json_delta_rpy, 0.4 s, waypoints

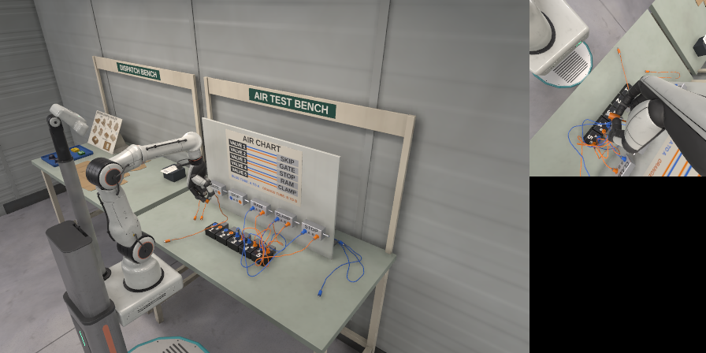R 440 -14 1178, 19 -62 -76, -2 77 -64, 0, tips 25 51 154, 26 79 156, 9 65 88, -15 61 79, -31 59 72. Base. Camera -438 -1215 2063, 64 61 -46, 68 -73 -2

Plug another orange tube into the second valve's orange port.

{"arm": {"position": {"x": 9.5, "y": -112.2, "z": 96.7}, "rotation": {"roll": -3.2, "pitch": -17.6, "yaw": -17.1}, "thumb": {"thumb_x": 1.8, "thumb_y": 19.7, "thumb_z": -11.0}, "index": {"index_x": 4.5, "index_y": -19.7, "index_z": -11.9}, "middle": {"middle_x": 0.0, "middle_y": 0.0, "middle_z": 0.1}, "ring": {"ring_x": -0.2, "ring_y": 0.2, "ring_z": -0.6}, "little": {"little_x": 0.7, "little_y": 0.0, "little_z": 0.2}}, "base": {"forward": 0.0, "left": 0.1, "turn_left": 0.0}}
